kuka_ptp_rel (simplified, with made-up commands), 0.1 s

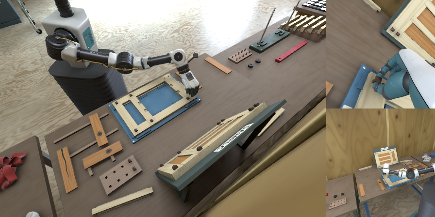R joints 67 -14 38 -40 -78 58, 729 -168 877, 3 -4 -100, 69 -72 5, 2, tips 15 34 124, 16 58 126, 7 45 63, -10 43 56, -22 42 51. Torso joints 257. Base. Camera 718 -814 1560, -16 60 -79, 98 18 -6

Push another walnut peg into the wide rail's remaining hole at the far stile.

PTP_REL {A1 -0.22, A2 -0.02, A3 0.00, A4 -0.07, A5 0.17, A6 0.12}
GRIP(0.1)
